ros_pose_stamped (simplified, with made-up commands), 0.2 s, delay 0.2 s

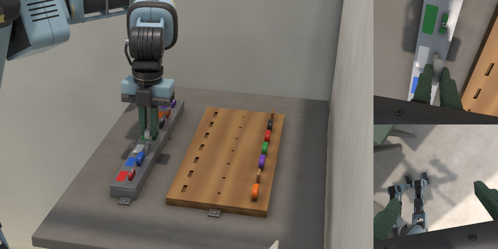R 330 -320 332, 0 0 -100, 0 -100 0, 110. L 357 371 83, 0 0 -100, 83 55 0, 12. Base. Camera 1327 -463 720, -64 63 -44, 70 72 1
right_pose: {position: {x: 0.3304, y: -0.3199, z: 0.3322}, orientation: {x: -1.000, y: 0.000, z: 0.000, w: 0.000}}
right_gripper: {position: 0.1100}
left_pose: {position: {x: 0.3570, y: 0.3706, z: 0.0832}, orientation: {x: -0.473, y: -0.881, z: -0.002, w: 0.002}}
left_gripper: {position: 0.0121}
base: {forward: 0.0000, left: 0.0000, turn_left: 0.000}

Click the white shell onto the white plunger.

right_pose: {position: {x: 0.3307, y: -0.3199, z: 0.3320}, orientation: {x: -1.000, y: 0.000, z: 0.000, w: 0.000}}
left_pose: {position: {x: 0.3550, y: 0.3695, z: 0.0748}, orientation: {x: -0.472, y: -0.881, z: 0.000, w: 0.003}}
left_gripper: {position: 0.0001}
base: {forward: 0.0001, left: 0.0000, turn_left: 0.000}
